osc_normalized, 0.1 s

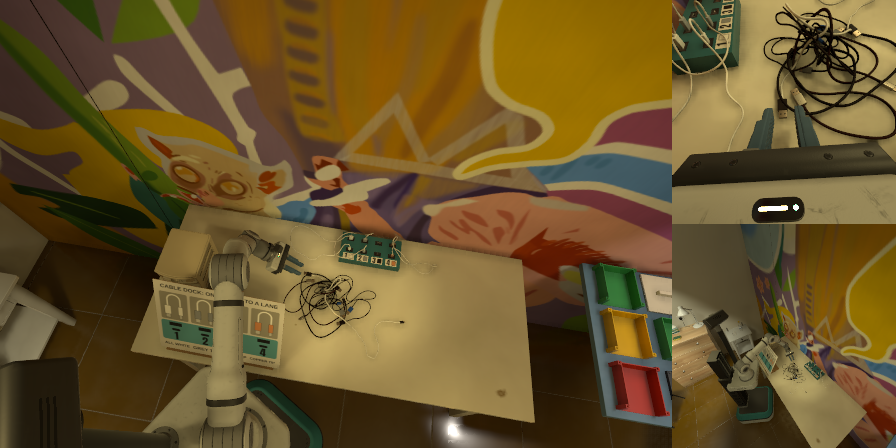R 596 245 782, 34 -74 -58, -91 -42 1, 25. Base. Camera 173 -166 2194, 41 26 -87, 62 -78 6

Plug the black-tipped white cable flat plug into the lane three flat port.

[0.011, -0.013, -0.029, 0.000, 0.000, 0.000, 0.54, 0.000, 0.000, 0.000]
